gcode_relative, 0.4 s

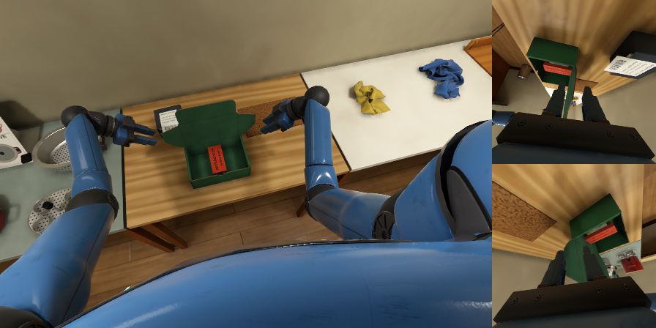R 582 -231 181, 28 57 -77, -87 50 5, 35. L 636 180 194, 0 -71 -71, 100 2 -1, 34. Base. Camera 93 -16 895, 44 -12 -89, -27 -96 0

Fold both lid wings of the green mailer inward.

T1 G91 G1 X43.6 Y2.1 Z12.6 A3.3 B-4.0 C24.0 S35.0
T2 G91 G1 X4.2 Y-1.7 Z2.2 A-0.2 B-0.3 C-1.3 S33.6
